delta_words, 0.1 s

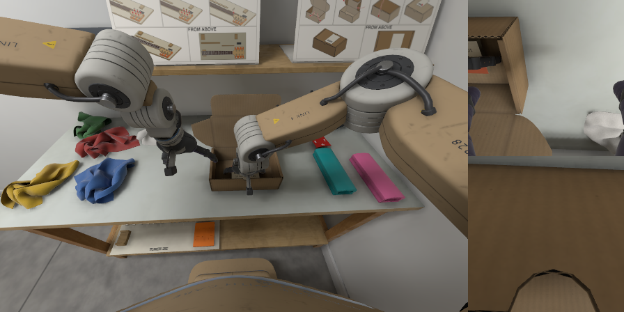R 39 495 349, -2 89 45, -100 0 -3, 126, tips 0 -71 145, 0 71 146. L -133 376 306, 6 96 28, -100 7 -4, 126, tips 0 74 146, 0 -74 147. Base. Head -3 49. Camera 1312, 0 75 66, 100 0 0

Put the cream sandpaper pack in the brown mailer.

R right 0 tipaway 0 close 3t500502501i500501500 Lt500500500i500499500 B500500500
